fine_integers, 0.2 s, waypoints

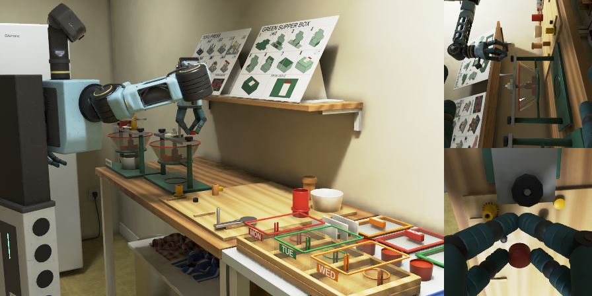R 393 -255 235, -1 -1 -100, 91 -41 -1, 0, tips 19 -6 129, 19 7 128, -19 18 130, -19 -15 131. L 164 235 155, 21 -98 3, 3 -3 -100, 112, tips 19 66 131, 19 -66 131, -19 -66 131, -19 66 131. Base. Camera -824 -1454 448, 75 65 -16, 65 -76 -1
39284,-25537,23461,-26341,-17113,171,0,1850,-602,12905,1857,741,12817,-1857,1799,13049,-1857,-1544,13054,16416,23541,15480,-1961,20634,-21275,11170,1855,6610,13104,1857,-6606,13105,-1857,-6606,13105,-1857,6614,13102,0,0,0

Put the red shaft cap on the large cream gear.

42764,-21422,27225,-26338,-17104,42,139,1850,-822,12950,1857,992,12893,-1857,1408,12934,-1857,-1207,12945,16418,23579,15482,-1950,20656,-21260,11170,1855,6610,13104,1857,-6606,13105,-1857,-6606,13105,-1857,6614,13101,-1,-8,-1
